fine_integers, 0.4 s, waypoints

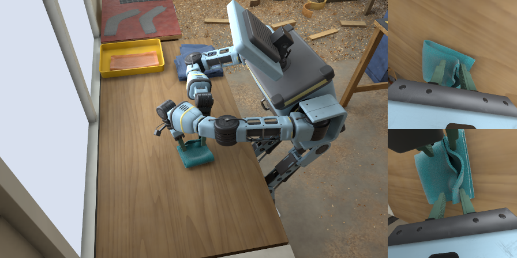R 435 -1 41, 15 42 -90, 2 -91 -42, 32. L 532 2 39, -22 39 -90, 3 -91 -40, 32. Base. Camera 741 886 1198, -19 -63 -75, -96 29 0
43534,-98,4105,-27003,109,-2105,3185,53189,244,3880,-27147,-1105,2919,3159,0,0,0

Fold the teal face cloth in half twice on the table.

43400,151,4305,-27005,109,-2097,3185,53304,627,4080,-27206,-1073,2950,3159,8,-53,0
